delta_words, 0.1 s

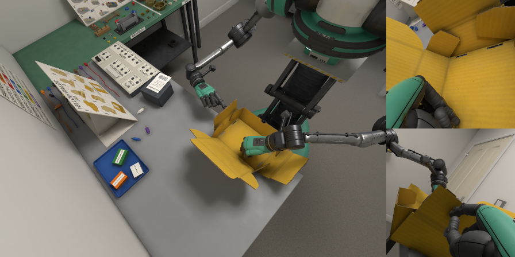R 26 696 479, 33 71 -63, 33 -71 -62, 0, tips 32 78 95, 29 110 121, 5 41 64, -10 38 58, -22 37 55. L 148 743 294, -2 100 -1, 97 2 -25, 0, tips 21 -44 80, 17 -47 124, 6 -43 74, -10 -40 66, -22 -39 60. Base. Camera 1559, -10 87 48, 99 12 0

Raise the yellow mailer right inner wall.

R left 44 up 10 away 38 tipaway 0t500500500i500501499m500499501r500500500l500500500 L right 2 up 10 tipright 1t500500500i496476504m500500500r500500500l501500500 B500500500
